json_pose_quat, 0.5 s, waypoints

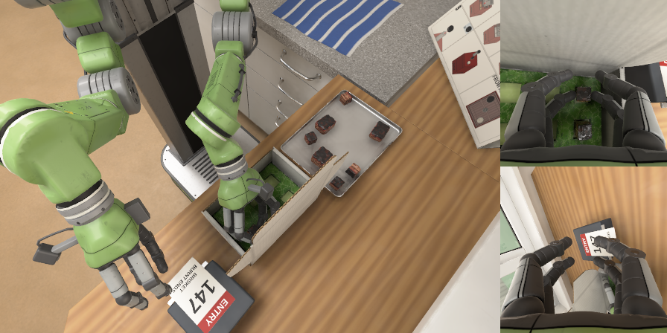R 520 -395 188, 59 -16 -79, -76 21 -61, 32, tips 18 -24 146, 18 24 147, -18 24 147, -18 -24 147. L 557 -205 44, 64 -20 -74, 0 -96 27, 32, tips 18 24 147, 18 -24 147, -18 -19 145, -18 20 145. Base. Camera 653 -288 652, -33 26 -91, 69 72 -4
{"right": {"position": [0.520, -0.395, 0.188], "rotation": [0.197, -0.575, 0.752, -0.257], "gripper": 0.032, "thumb": [0.018, -0.024, 0.146], "index": [0.018, 0.024, 0.147], "middle": [-0.018, 0.024, 0.147], "ring": [-0.018, -0.024, 0.147]}, "left": {"position": [0.557, -0.205, 0.044], "rotation": [0.126, 0.932, 0.046, 0.338], "gripper": 0.032, "thumb": [0.018, 0.024, 0.147], "index": [0.018, -0.024, 0.147], "middle": [-0.018, -0.019, 0.145], "ring": [-0.018, 0.020, 0.145]}, "base": [0.000, 0.000, 0.000]}

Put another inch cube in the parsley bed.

{"right": {"thumb": [0.018, -0.024, 0.147]}, "left": {"position": [0.551, -0.204, 0.067], "middle": [-0.018, -0.024, 0.146], "ring": [-0.018, 0.024, 0.146]}}
